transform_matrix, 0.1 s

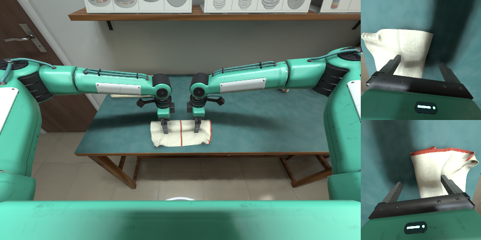R 531 -74 797, 0 0 -100, -100 -2 0, 106. L 525 68 797, 0 -1 -100, 100 3 0, 106. Base. Head 0 50. Camera 132 0 1285, 64 0 -77, 0 -100 0
right matrix: 0.023 -1.000 0.004 0.531 -1.000 -0.023 -0.002 -0.074 0.002 -0.004 -1.000 0.797; gripper: 0.106
left matrix: -0.031 1.000 0.003 0.525 0.999 0.031 -0.010 0.068 -0.010 0.003 -1.000 0.797; gripper: 0.106
base: 0.000 0.000 0.000
head: -0.002 0.874

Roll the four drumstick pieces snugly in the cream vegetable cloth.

right matrix: 0.023 -1.000 0.006 0.531 -1.000 -0.023 -0.002 -0.074 0.002 -0.006 -1.000 0.797
left matrix: -0.031 0.999 0.006 0.526 0.999 0.032 -0.010 0.068 -0.010 0.005 -1.000 0.797
head: -0.002 0.871
